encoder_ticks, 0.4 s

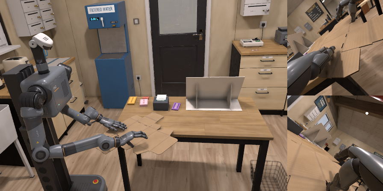R joints -3 18 -27 100 4 -10 10, 593 -99 841, 61 29 -74, 67 33 67, 89, tips 17 1 126, 29 106 123, 6 107 125, -18 107 121. L joints -33 12 -40 118 -42 -45 45, 377 95 770, 21 -1 -98, -98 3 -21, 29, tips 58 -104 74, 34 -145 93, 6 -153 101, -22 -143 97. Torso joints 675. Base. Camera 803 -1222 1725, -12 89 -44, 99 9 -8
2016,2256,1742,3186,2096,1932,2167,89,17,1,126,29,106,123,6,107,125,-18,107,121,1673,2183,1592,3389,1573,1541,2556,29,58,-104,74,34,-145,93,6,-153,101,-22,-143,97,675,0,0,2048

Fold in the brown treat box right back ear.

2016,2257,1742,3186,2096,1929,2168,96,17,-13,121,29,106,124,6,107,125,-18,107,121,1687,2183,1593,3385,1615,1507,2534,13,58,-103,74,33,-142,97,6,-136,116,-22,-144,97,674,0,0,2047
